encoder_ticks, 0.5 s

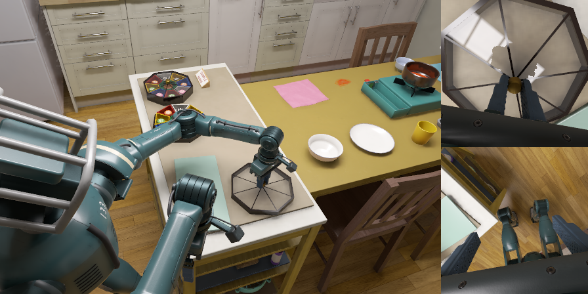R joints 125 11 -88 92 -55 98 -97, 352 21 254, 0 0 -100, 0 -100 0, 110. L joints 74 63 -64 82 81 -101 -19, 493 431 47, 1 0 -100, -58 -81 0, 20. Torso joints 259. Base. Camera 438 -337 937, -10 71 -70, 98 18 5
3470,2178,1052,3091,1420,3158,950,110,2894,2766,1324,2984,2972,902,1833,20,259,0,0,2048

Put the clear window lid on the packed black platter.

3470,2178,1052,3092,1420,3158,950,110,2949,2760,1348,2975,2980,827,1829,1,259,0,0,2048
